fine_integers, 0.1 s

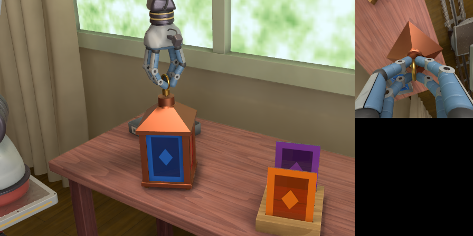R 705 -222 287, 0 1 -100, -96 28 0, 4, tips 18 -10 146, 18 10 146, -18 10 146, -18 -9 147. Base. Camera -28 -1025 658, 63 66 -40, 71 -70 -4
70481,-22198,28655,-18832,25091,64,371,1847,-1000,14646,1842,970,14642,-1842,1038,14641,-1842,-898,14695,0,0,0

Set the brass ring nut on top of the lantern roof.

70493,-22182,28663,-18628,25235,60,52,1842,-701,14534,1842,535,14492,-1842,427,14487,-1842,-485,14547,-1,-3,0
